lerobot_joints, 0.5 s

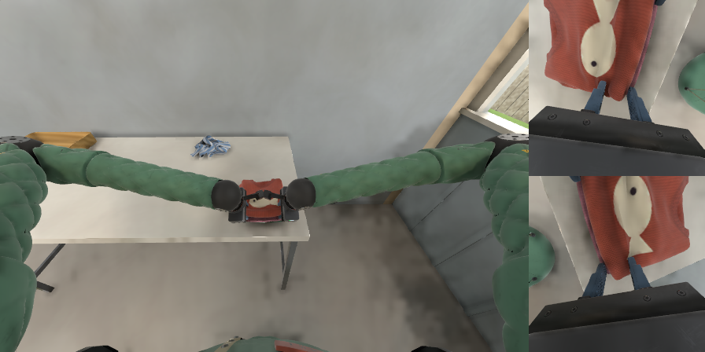R joints 86 44 -108 138 46 -71 9, 558 -64 874, 40 19 -90, 91 3 41, 39. L joints 85 44 -107 139 45 -74 12, 555 74 874, 41 -16 -90, -91 -3 -41, 39. Torso joints 666. Base. Head 0 42. Camera 147 0 1431, 74 0 -68, 0 -100 0
{"right_j1.pos": 86.3, "right_j2.pos": 43.8, "right_j3.pos": -108.0, "right_j4.pos": 137.7, "right_j5.pos": 46.2, "right_j6.pos": -71.3, "right_j7.pos": 9.3, "right_grip.pos": 36, "left_j1.pos": 85.5, "left_j2.pos": 44.4, "left_j3.pos": -107.5, "left_j4.pos": 138.6, "left_j5.pos": 45.3, "left_j6.pos": -73.7, "left_j7.pos": 12.4, "left_grip.pos": 35, "t1.pos": 665.9, "forward.pos": 0.0, "left.pos": 0.0, "turn_left.pos": 0.0, "pan.pos": 0.1, "tilt.pos": 42.0}

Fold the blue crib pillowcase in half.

{"right_j1.pos": 92.4, "right_j2.pos": 45.2, "right_j3.pos": -103.1, "right_j4.pos": 137.5, "right_j5.pos": 69.9, "right_j6.pos": -71.5, "right_j7.pos": 2.9, "right_grip.pos": 45, "left_j1.pos": 92.2, "left_j2.pos": 46.6, "left_j3.pos": -103.0, "left_j4.pos": 138.5, "left_j5.pos": 69.3, "left_j6.pos": -72.6, "left_j7.pos": 6.1, "left_grip.pos": 44, "t1.pos": 664.4, "forward.pos": 0.0, "left.pos": 0.0, "turn_left.pos": 0.0, "pan.pos": 0.1, "tilt.pos": 42.0}
